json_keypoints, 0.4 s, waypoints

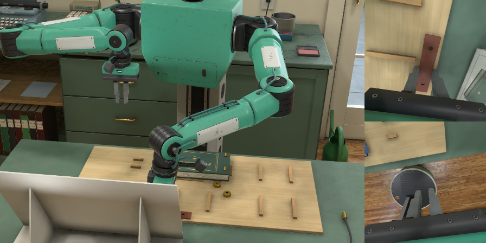R 381 -143 153, -1 0 -100, 18 -98 0, 15. L 744 121 21, 0 -2 -100, 99 14 0, 27. Base. Camera 1910 501 915, -86 -24 -45, -28 96 2
{"right": {"points": [381.9, -142.5, 273.0, 378.1, -125.3, 153.0, 384.3, -159.9, 153.0]}, "left": {"points": [743.9, 123.9, 141.2, 767.5, 124.4, 21.2, 721.2, 117.8, 21.2]}, "base": [0.0, 0.0, 0.000]}

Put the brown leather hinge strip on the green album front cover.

{"right": {"points": [382.5, -142.2, 273.0, 378.6, -125.0, 153.0, 384.9, -159.6, 153.0]}, "left": {"points": [733.5, 126.2, 176.0, 743.5, 128.0, 56.0, 724.0, 123.8, 56.0]}, "base": [0.1, -0.1, 0.000]}
